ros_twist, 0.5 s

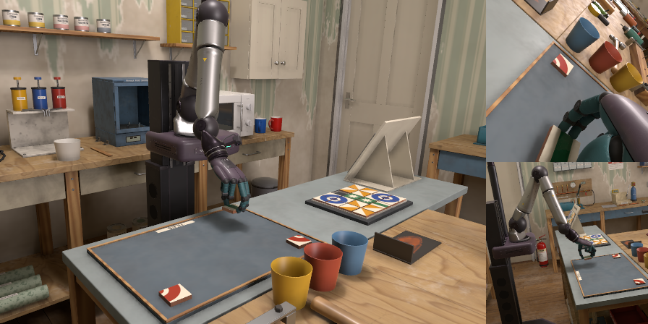R 468 -154 923, 5 -5 -100, 100 1 5, 42, tips 15 18 124, 24 75 125, 7 75 126, -10 42 56, -22 42 51. Base. Camera 1239 -850 1311, -71 66 -24, 68 73 3

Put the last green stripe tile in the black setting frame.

twist: {linear: {x: 0.038, y: 0.284, z: 0.001}, angular: {x: -0.08, y: -0.05, z: -0.01}}
gripper: {position: 0.027}
thumb: {thumb_x: 0.000, thumb_y: 0.000, thumb_z: 0.000}
index: {index_x: 0.000, index_y: 0.000, index_z: 0.000}
middle: {middle_x: 0.000, middle_y: 0.000, middle_z: 0.000}
ring: {ring_x: 0.000, ring_y: 0.000, ring_z: 0.000}
little: {little_x: 0.000, little_y: 0.000, little_z: 0.000}
cmd_vel: {linear: {x: 0.000, y: 0.000}, angular: {z: 0.000}}
